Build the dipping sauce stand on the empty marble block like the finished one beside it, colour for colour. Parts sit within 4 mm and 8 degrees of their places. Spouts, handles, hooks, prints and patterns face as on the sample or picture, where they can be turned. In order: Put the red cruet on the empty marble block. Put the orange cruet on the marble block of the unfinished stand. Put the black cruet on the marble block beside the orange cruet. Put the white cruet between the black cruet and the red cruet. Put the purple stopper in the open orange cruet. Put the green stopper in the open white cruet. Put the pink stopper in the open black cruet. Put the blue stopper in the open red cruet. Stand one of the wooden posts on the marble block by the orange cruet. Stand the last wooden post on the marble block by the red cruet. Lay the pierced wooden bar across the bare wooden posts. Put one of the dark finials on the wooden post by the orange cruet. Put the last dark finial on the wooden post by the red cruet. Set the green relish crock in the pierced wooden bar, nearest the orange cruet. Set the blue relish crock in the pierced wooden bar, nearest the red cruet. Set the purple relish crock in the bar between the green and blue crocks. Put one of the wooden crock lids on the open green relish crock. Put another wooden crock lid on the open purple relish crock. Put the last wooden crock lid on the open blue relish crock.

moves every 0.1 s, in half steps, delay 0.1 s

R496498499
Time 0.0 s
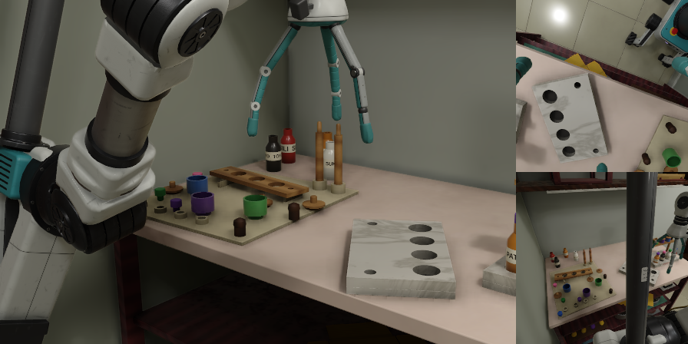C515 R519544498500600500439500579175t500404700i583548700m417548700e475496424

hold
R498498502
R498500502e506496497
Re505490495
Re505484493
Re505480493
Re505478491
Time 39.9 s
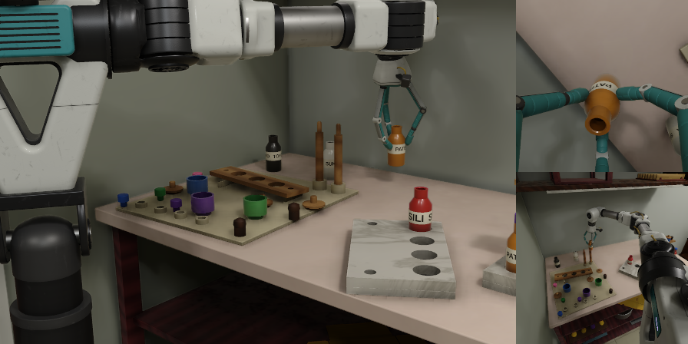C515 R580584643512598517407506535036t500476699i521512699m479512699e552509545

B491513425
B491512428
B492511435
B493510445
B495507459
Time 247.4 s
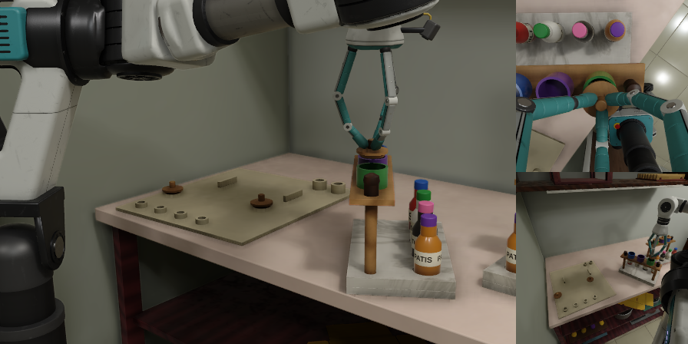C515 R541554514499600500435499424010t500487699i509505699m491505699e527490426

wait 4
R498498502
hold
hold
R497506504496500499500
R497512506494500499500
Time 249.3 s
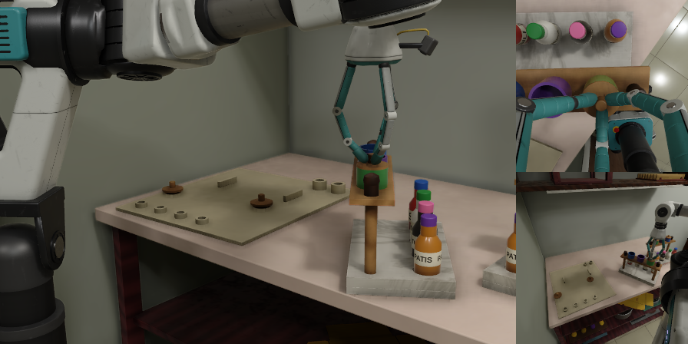C515 R541559514500600497435498424010t500487699i509505699m491505699e528490428

Rt500503499i495497498m504497498
Rt500499500i500500501m500500501
Ri501500500m499501500
Rt500499500i502501500m499501500
Rt500498500m498501500
Rt500497500i502501500m498501500
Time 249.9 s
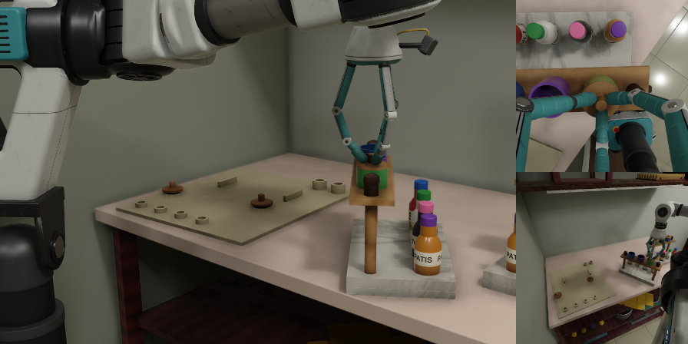C515 R541559514500600497435498424014t500485699i511506700m490506699e528490428

Rt500497500i503502500m496502500
Rt500499500m496502500
Ri503502500m496502500
hold
R498486500t500499501i502501500m499501500
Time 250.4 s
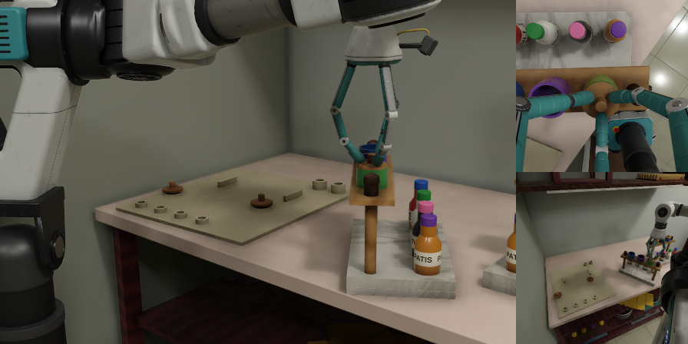C515 R541559514500600497435498424022t500483699i515509700m484509700e528490428

R498468500e503504505
R495448503500498500500
R493436507500494500500
R487442520500490500500
R481462538500488500500
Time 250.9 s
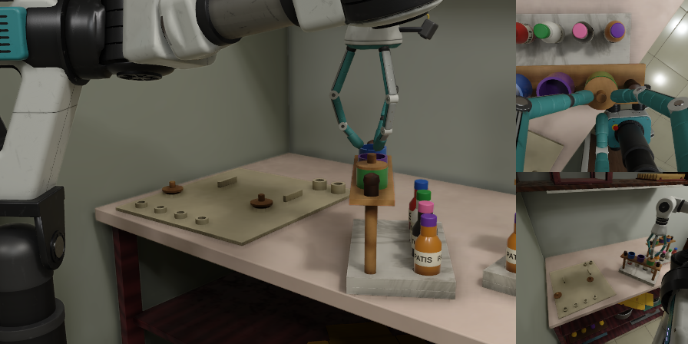C515 R541552515500600497436498423024t500482700i516509700m484509700e529490429

R469490564500486500500
R455514595500482500500e563512585
R444532617500478500500t500498500i501501500m498501500e576524611
R436540629502476500500e577534630
R434546632502474500500m499501500e572540639
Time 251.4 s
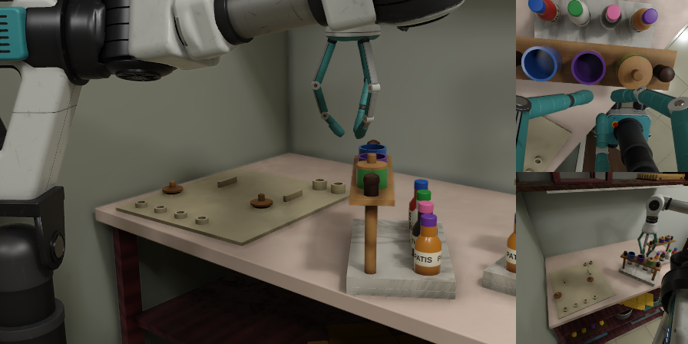C515 R533553532500600497447498416027t500480700i517510700m483510700e541492447

R434548632502474500500e565550646
R434550630502474500500
R434552630502474500500
R434552630502476500500
R434554628502474500500
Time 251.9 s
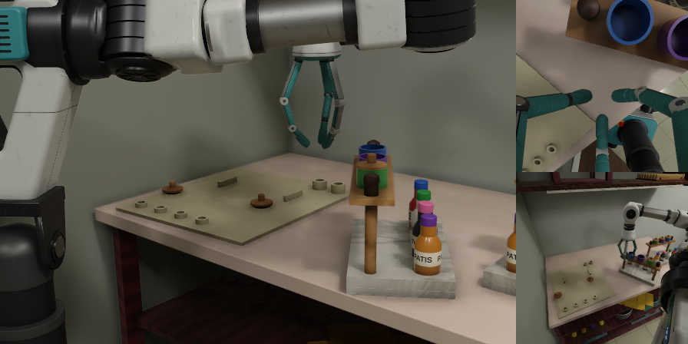C515 R521563558500600498462498407027t500480700i517510700m483510700e552503478

R434554628502476500500
R434554628504474501500
R434556626504476501500
R435558624502474500500
R437560625502474500500
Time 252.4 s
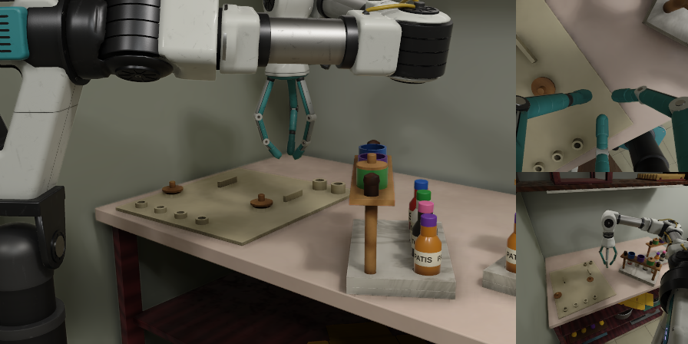C515 R510573581500600499477499403027t500480700i517510700m483510700e552514502

R437562623502474500500
R443564611504476499500e460542604
R451568592504478499500
R465568564504482499500
R481564536502486500500
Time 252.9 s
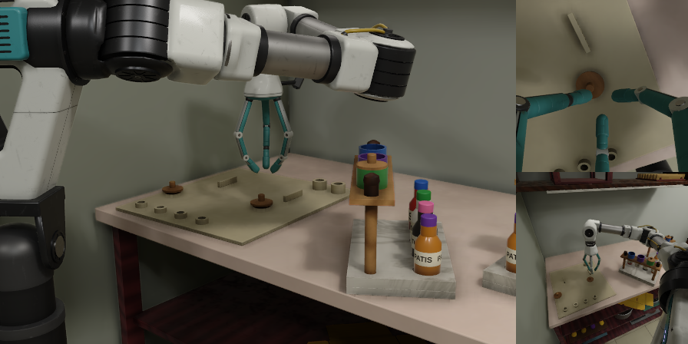C515 R498588604500600499494499400027t500480700i517510700m483510700e543526529

R492552513502490500500
R496532501
hold
hold
hold
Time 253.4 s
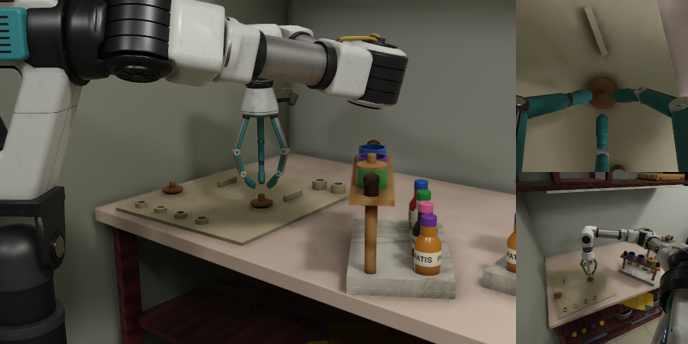C515 R497595606500600500499500400027t500480700i517510700m483510700e542529530

hold
hold
hold
R499496496
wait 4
R496512497
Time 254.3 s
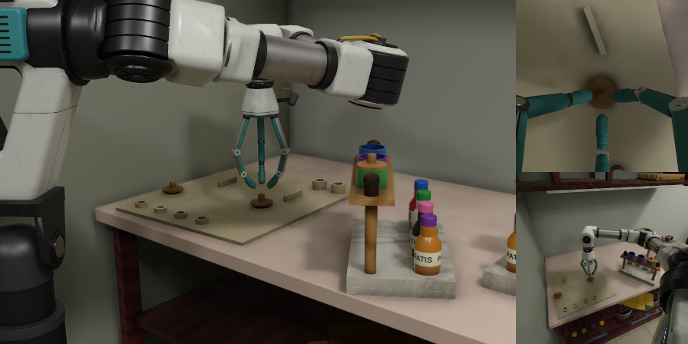C515 R498595606500600500499500400027t500480700i517510700m483510700e542528529

R495526495
R495540495500500498500
R497542495
R496532497
hold
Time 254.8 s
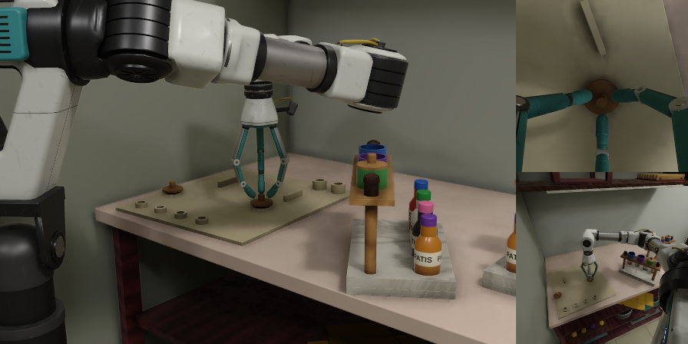C515 R497601606500600500499500400027t500480700i517510700m483510700e542530529

hold
R498500498t500504500i497498500m502498500
Rt500506500i495497500m504497500
Rt500506500m504497500
Rt500506500i495497500m505498500
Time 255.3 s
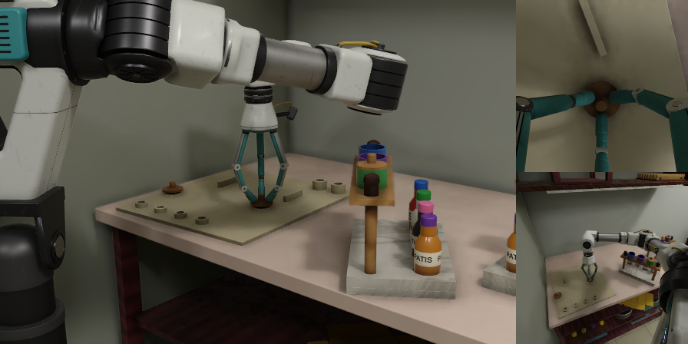C515 R497602606500600500499500400019t500485700i514508700m485508700e542531529

Rt500506500i495497500m505498500
Rt500506500i495497500m505498500
Rt500502499i498499499m501499499
Rt500506497i493496496m507496497
Rt500508496i490494495m509494495
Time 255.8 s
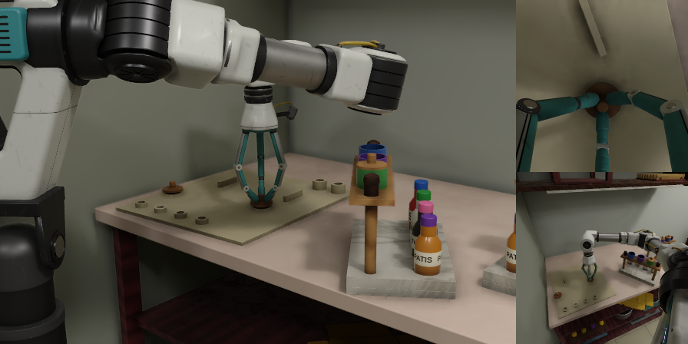C515 R497602606500600500499500400011t500490700i510506700m489507700e542531529

Rm509494496
Rt500506498i491494497
Rm509495497
hold
hold
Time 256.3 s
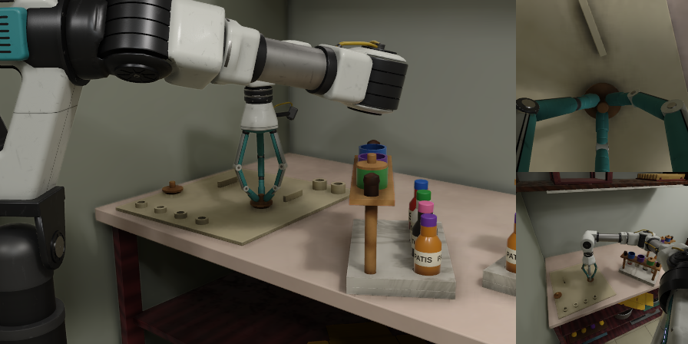C515 R497602606500600500499500400010t500490699i509506699m489507699e542531529

R498478500500502500500
R498460498500504500500
R501442494500506500500
R506432483500508500500
R519426462500512500500
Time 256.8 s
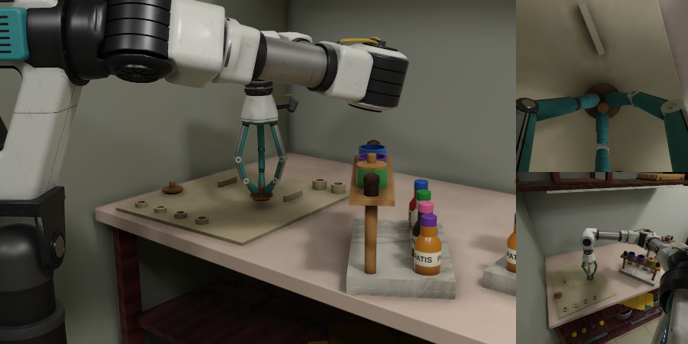C515 R498596605500600500496500400010t500490699i509506699m489507699e542529528

R535422438500516500500
R549422418500518500500
R558422403498520500500
R560422397498520500500
R561424393498520500500
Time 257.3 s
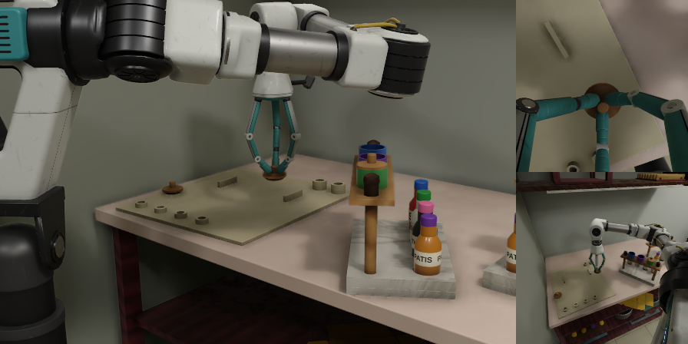C515 R507581591500600500484500401010t500490699i509506699m489507699e549520513

R563426392498520500500
R563428390498522500500
R563428392498522500500
R563430392498522500500
R563430392498520500500
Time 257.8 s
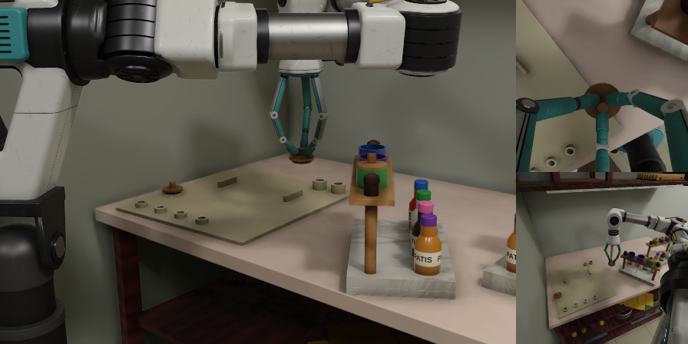C515 R520568570500600500470500405010t500490699i509506699m489507699e553508489

R565432390498520500500
R565432390498520500500
R565432390498522500500e468448366
R566434388498522500500
R564440388498522500500
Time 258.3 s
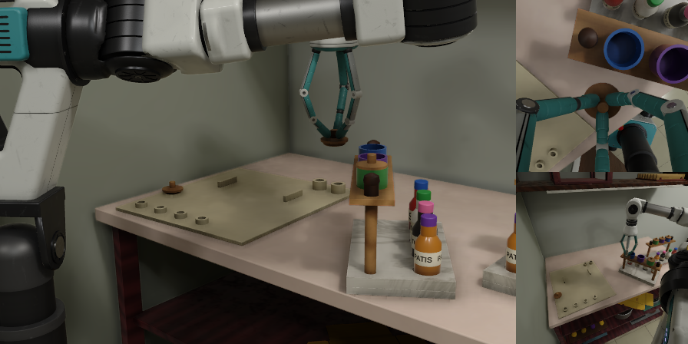C515 R534555548500600499457499410010t500490699i509506699m489507699e548497463

R561450393498520500500
R555462407498518500500
R540486431498514500500
R522510459498510500500
R509530481
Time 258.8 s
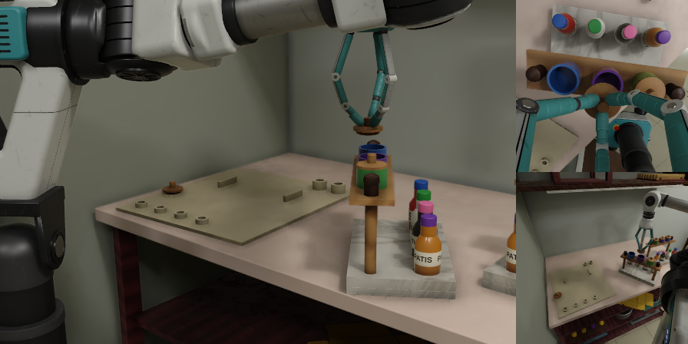C515 R544549532500600498447498415010t500490699i509506699m489507699e540491445

R501540494500506500500
R500532498
hold
hold
hold
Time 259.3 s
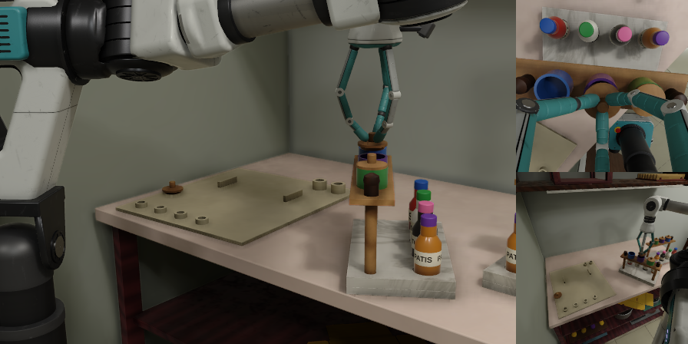C515 R545555531500600498445498417010t500490699i509506699m489507699e539491444

hold
hold
Ri490495496
R496498501
hold
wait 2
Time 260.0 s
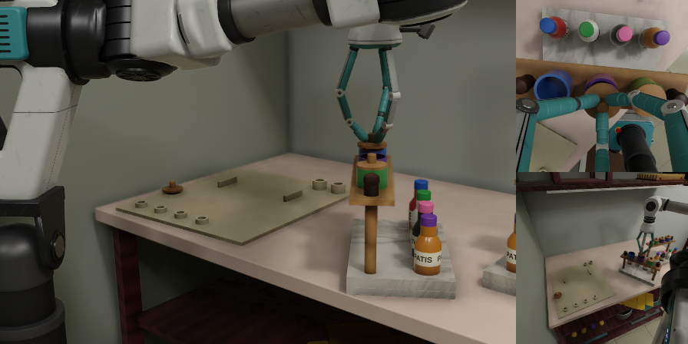C515 R544555531500600498445498417010t500490699i509506699m489507699e539491444

hold
R498504502
R500510502498500500500
R500514502
R500514502e504508503
R498512500
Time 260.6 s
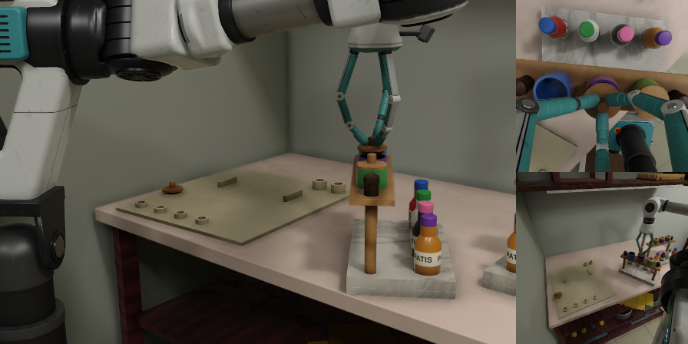C515 R545557531500600497445498417010t500490699i509506699m489507699e540491444

R498510500
R498510498
R498508498
hold
R496502499
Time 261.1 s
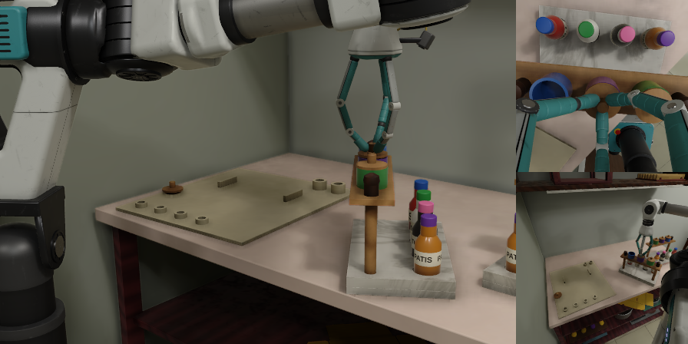C515 R545559531500600497445498417010t500490699i509506699m489507699e540492444

R496500499
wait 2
Rt500504499i493496497m507497497
Rt500501499i498499499m503499499
Rt500499500i501500500m499500500
Rt500499500i501501500m499500500
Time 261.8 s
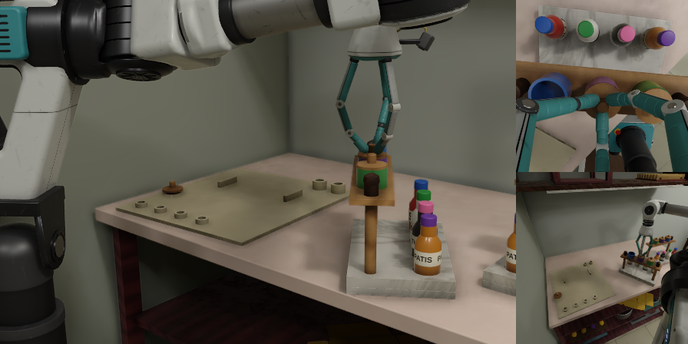C515 R545560531500600497445498417011t500490699i510506699m489507699e540492444

Rt500498500i501501500m498501500
Rt500498500i502501500m498501500
Rt500494500i505502500m495503500
hold
Rt500496500
